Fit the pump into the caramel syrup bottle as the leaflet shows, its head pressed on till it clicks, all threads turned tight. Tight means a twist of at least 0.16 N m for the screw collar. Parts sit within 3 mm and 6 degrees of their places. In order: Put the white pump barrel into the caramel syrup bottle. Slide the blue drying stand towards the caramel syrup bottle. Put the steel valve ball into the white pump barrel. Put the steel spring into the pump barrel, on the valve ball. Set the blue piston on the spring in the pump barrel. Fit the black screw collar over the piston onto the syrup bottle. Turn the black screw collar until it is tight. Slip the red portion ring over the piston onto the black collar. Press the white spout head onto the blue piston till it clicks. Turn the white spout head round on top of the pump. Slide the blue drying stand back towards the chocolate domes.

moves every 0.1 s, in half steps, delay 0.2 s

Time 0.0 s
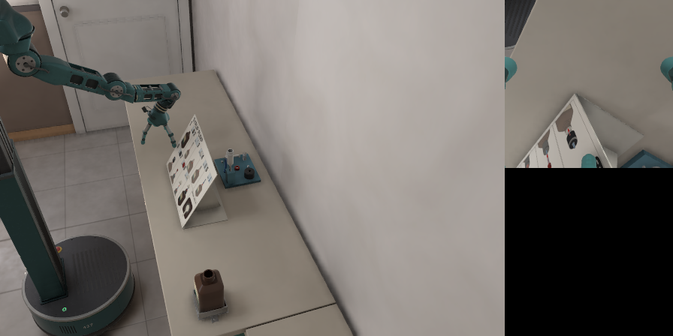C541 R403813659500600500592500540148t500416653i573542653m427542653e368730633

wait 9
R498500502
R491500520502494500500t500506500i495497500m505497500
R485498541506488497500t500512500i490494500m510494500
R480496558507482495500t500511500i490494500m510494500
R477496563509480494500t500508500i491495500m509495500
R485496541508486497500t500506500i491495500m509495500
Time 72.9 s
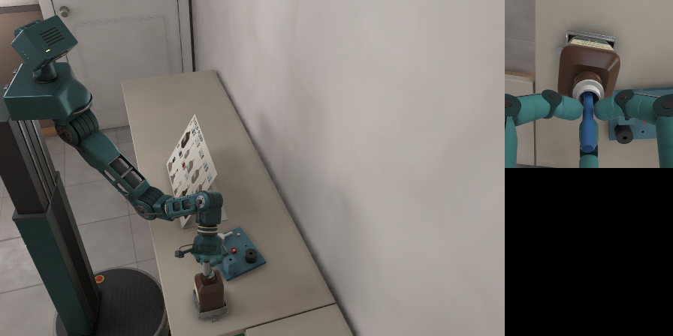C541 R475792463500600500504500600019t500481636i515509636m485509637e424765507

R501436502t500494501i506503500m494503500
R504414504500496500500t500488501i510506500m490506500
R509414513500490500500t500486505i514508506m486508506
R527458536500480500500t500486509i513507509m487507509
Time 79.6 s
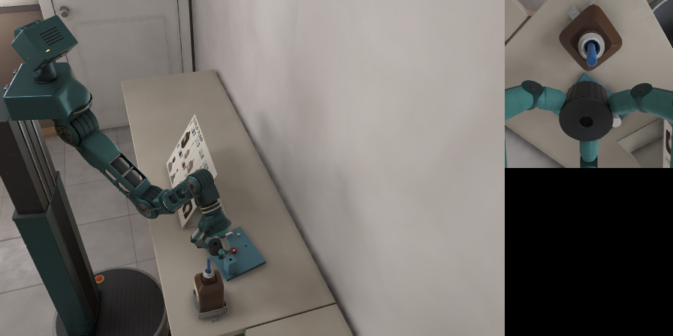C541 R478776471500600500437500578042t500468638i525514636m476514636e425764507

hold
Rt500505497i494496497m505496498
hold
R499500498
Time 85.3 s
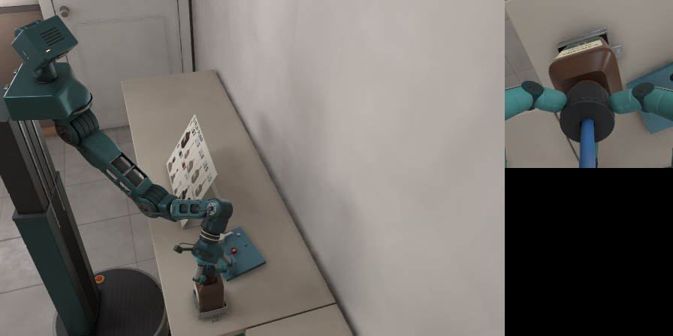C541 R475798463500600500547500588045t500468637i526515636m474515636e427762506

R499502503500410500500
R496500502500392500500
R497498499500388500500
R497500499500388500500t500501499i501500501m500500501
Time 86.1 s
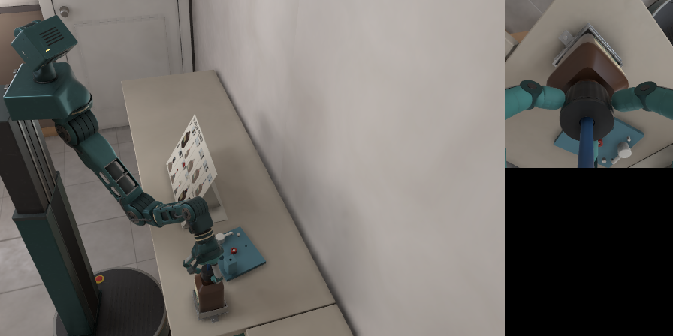C541 R474798463500600500433500574047t500467638i527516637m473515636e414774506

R501500502501592502500t500505498
R501500502500610500500t500505497i494496497m506497498
R501500502500612500500t500505497
R501500502500612500500
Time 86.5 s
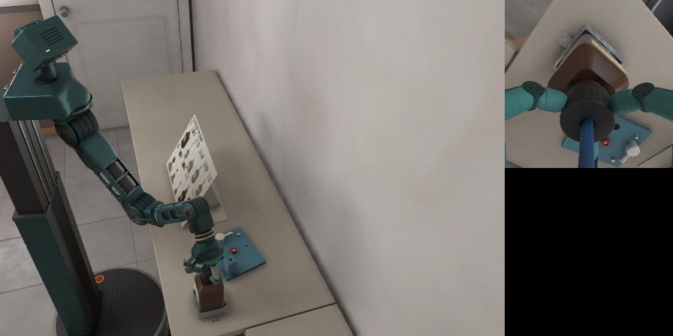C541 R474798463500600500470500595043t500469637i526515636m475514635e419770508

R500500500498604501500t500504498i496497498m504498498
R500498500499560503500t500501499i499499499m502499499
R500498500501514502500t500499501i501500500m499500500
R500498500500496500500t500499502i501501500
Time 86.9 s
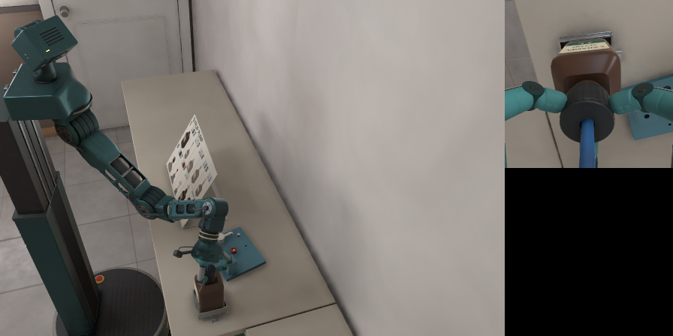C541 R475798463500600500544500590043t500469636i525515636m475514636e427762506

Rt500498504i501501501m498501500
Rt500499502
hold
R500500500500492500500i502501502m498501503
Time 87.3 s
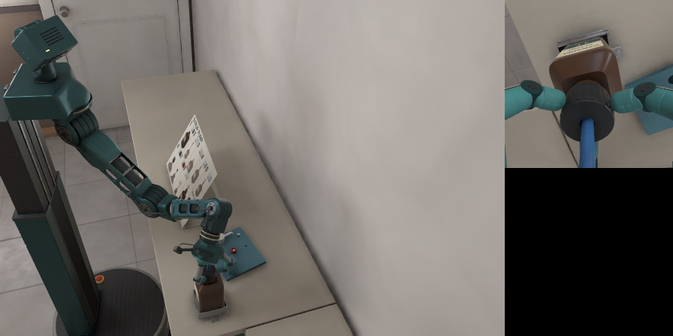C541 R475798463500600500544500590047t500466640i527516637m473516636e427762506

R498500501500454500500t500500499i502501502
R498500501500412500500
R496500502500394500500
R496500502500390500500m499500500
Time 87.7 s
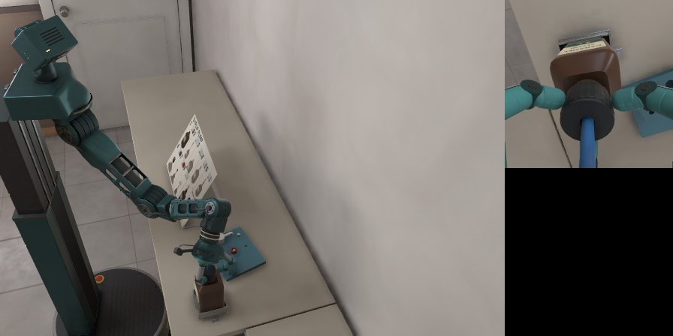C541 R475798463500600500512500599050t500466639i529517638m471517638e423767508

R497500499500388500500
R499500498500396500500t500501499i498499498m502499498
R499500498499438498500i496498498m504498498
Rm504498498
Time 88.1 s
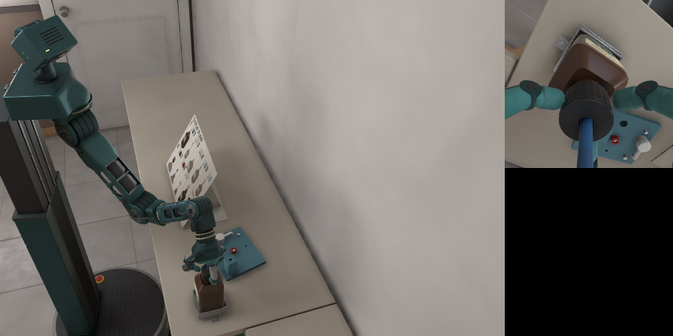C541 R474798463499600500437500578050t500467638i529517638m471517638e415773506

R501500502502502499500t500501500i499500500m501499500
R501500502502514499500t500505497i496498497m504498497
R501500502500552500500t500507496i494496496m506496496
R501500502501590502500
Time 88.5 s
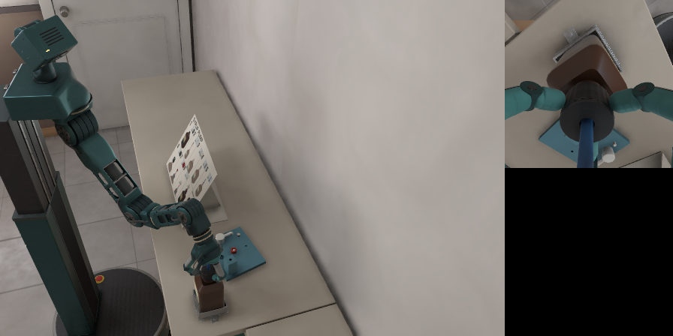C541 R474798463500600500432500573046t500467638i526515637m474515637e414774506

R501498502500608500500
R501498502498612501500
R503498501498614501500m506497498
R503498501498606501500t500504498i496498498m504498498
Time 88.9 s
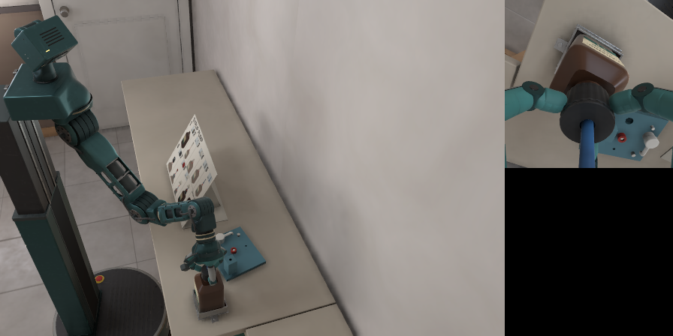C541 R474799463500600500500500600043t500469636i525515635m475514635e421769508

R500498500498562501500t500501500i498499500m501499500
Rt500500501i501500500m499500500
R501498502501498502500t500499502m499501500
R501498502501486502500t500498503i502501501m498501501
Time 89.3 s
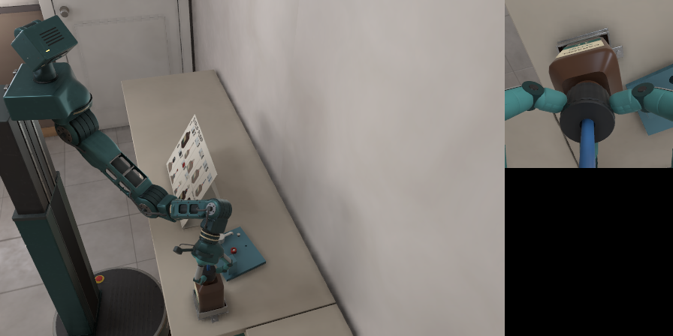C541 R475799463500600499547500588044t500468637i526515636m475515636e427762506

R498500501500448500500
R498500501502410499500
R496500502500392500500
R497500499500390500500
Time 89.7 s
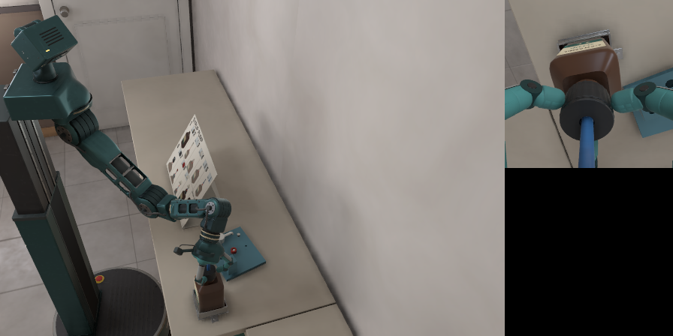C541 R475798463500600500522500598048t500466640i528516637m473516636e423767508

R497500499500390500500t500501499i501501502m499501502
R497500499499396498500t500501498i498499500m503499500
R497500499499438498500t500502497i498499499m502499499
R498500501500482500500t500504497i496497497m505497497
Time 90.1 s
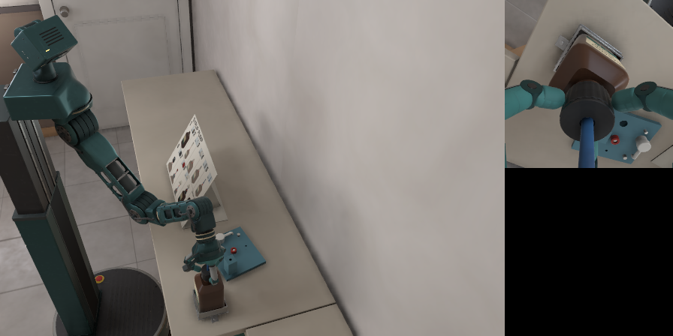C541 R474798463500600500437500577048t500467639i528516638m472516638e414773507

R501500502500504500500t500506497i494497496m506496496
R501500502500514500500i494497497
R501500502500550500500t500506497i494497497m506496497
R501498502500590500500t500505497
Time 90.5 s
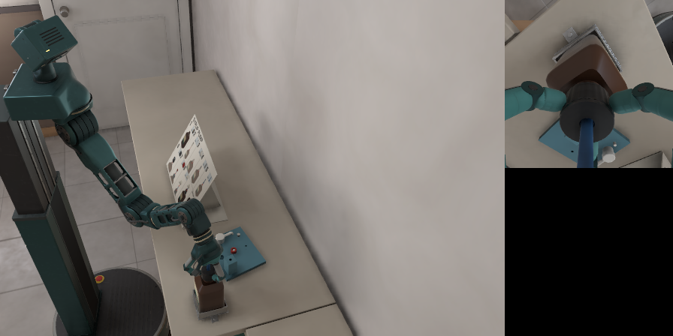C541 R474798463500600500432500574043t500469637i525515636m475514636e414774506

R501498502500608500500
R503498501500612500500
R503498501500614500500
R502498499498604501500t500504498i496498498m504497498
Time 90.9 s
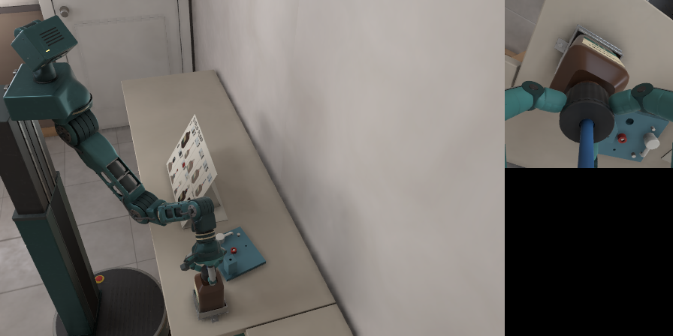C541 R474799463500600500490500599042t500469637i525514635m475514635e421769508

R500498500499562503500t500501499i499499499m502499499
Rt500500501i501500500m499500500
R500498500500498500500t500499502
R498498501500486500500t500498504i501501501m498501500
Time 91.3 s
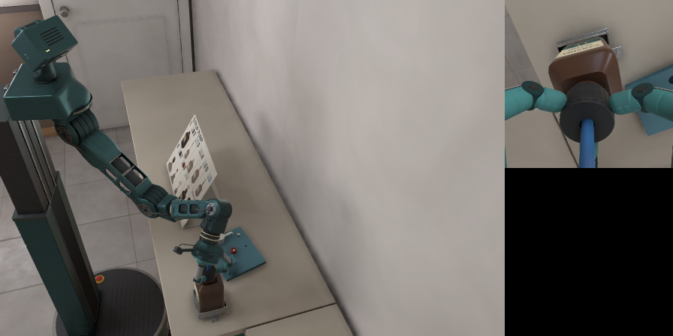C541 R475799463500600500547500588044t500468637i526515635m475514636e427762506

R498500501500448500500t500499502i501501501
R498500501500410500500
R498500501500392500500i501501501m499501501
R498500501500388500500t500500499i502501502m498501503
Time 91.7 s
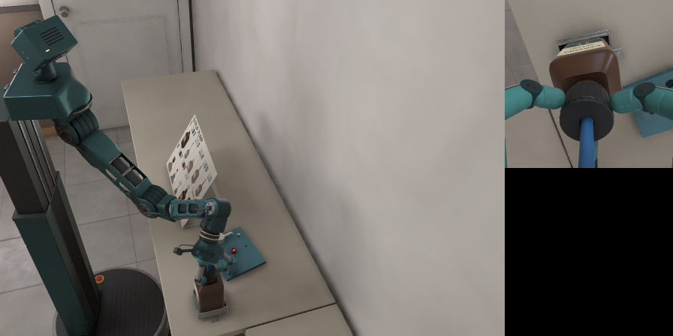C541 R475798463500600500522500597047t500466640i527516636m473515636e423767508

R497500499500388500500
R497500499499398498500t500501497i498499499m503498499
R497500499499440498500t500503498i499499499m502499499
R498500501500486500500t500504498i496498498m504498498
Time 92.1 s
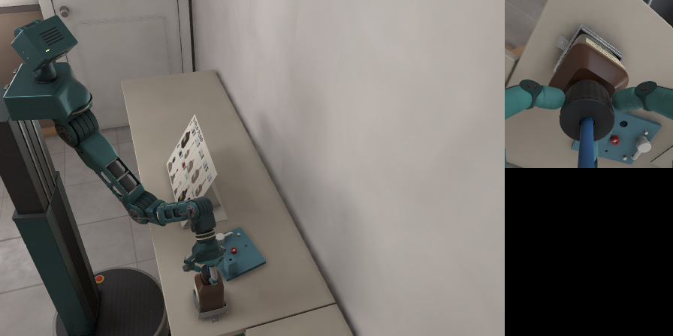C541 R474798463499600500444500583050t500466639i528516638m471517638e414773507

R500500500t500506497i494497497m505497497
R501500502500504500500m506497497
Rt500506497i494496497m506497497
hold
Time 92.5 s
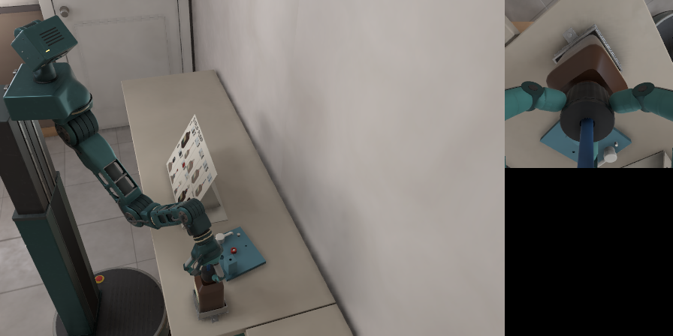C541 R474799462500600500432500573043t500469637i525515636m475514636e414774506

R500498500500508500500
R501498502500546500500
R501498502500588500500
R501500502500608500500
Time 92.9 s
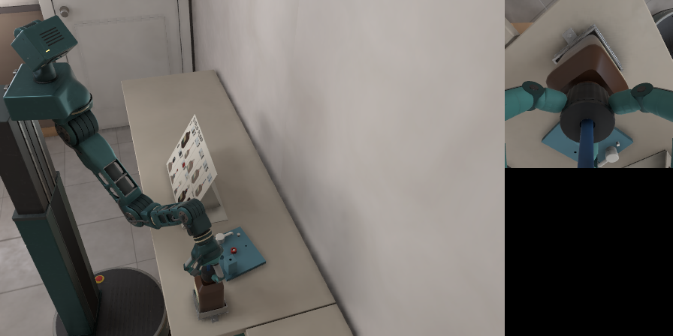C541 R474799462500600500437500578042t500469636i525514636m475514636e415773507

R501500502500612500500
R501498502500612500500
R503498501498604501500t500504498i496498498m504498498
R501498502499564503500t500501499i499499499m501499499
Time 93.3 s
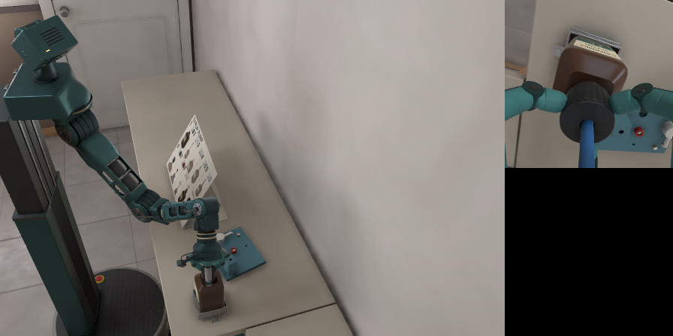C541 R474799463501600500511499599042t500469636i525514636m475514636e423766507

R500498500500520500500t500500501i501500500m499500500
R500498500500498500500t500499502
R499498503500486500500t500499502i501501500m498501500
R499500503500448500500t500499503i502501501
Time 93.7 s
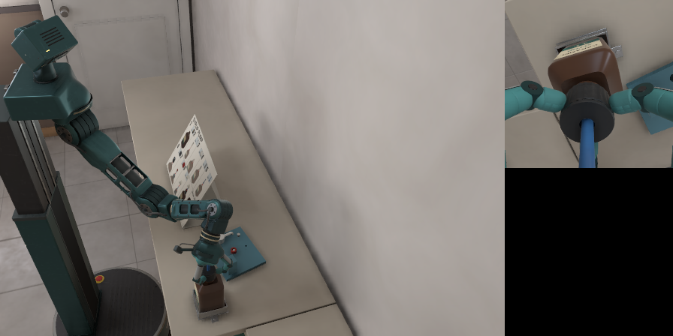C541 R475799463500600500546500589045t500467638i526515636m474515636e427762506

R498502501500410500500t500499502
R497502499500392500500
R497500499500388500500t500500499
R497500499500388500500i501501501m499501501
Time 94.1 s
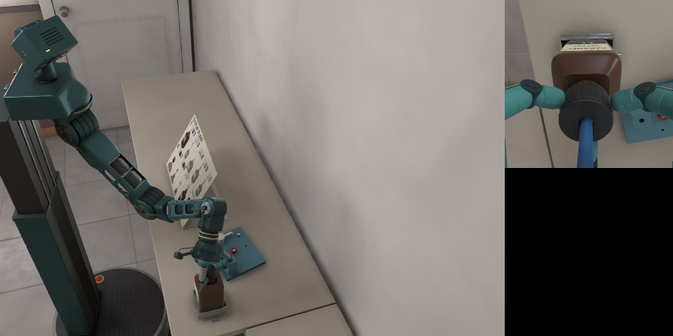C541 R474799463500600500502500600048t500466640i528516637m473516636e420769508

R497500499499396498500t500503497i498499499m502499500
R499498498499438498500i498499499
R500500500500482500500t500504497i496498498m504497498
R501500502500504500500t500505497i494497497m506496496
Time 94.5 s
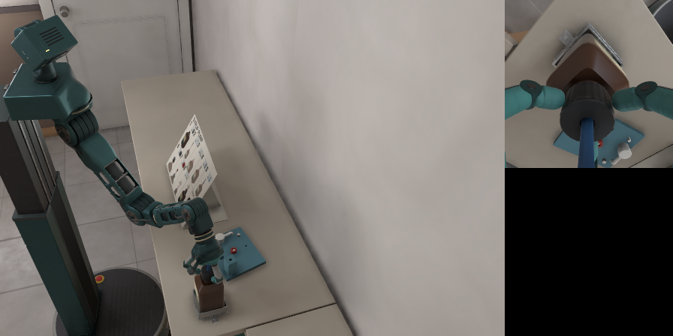C541 R474799462500600500431500572046t500467638i527515636m474515636e413774506

R499500503500514500500t500505498
R499498503500550500500t500505497i494496497m506497497
R501498502500590500500m505497498
R501498502500610500500
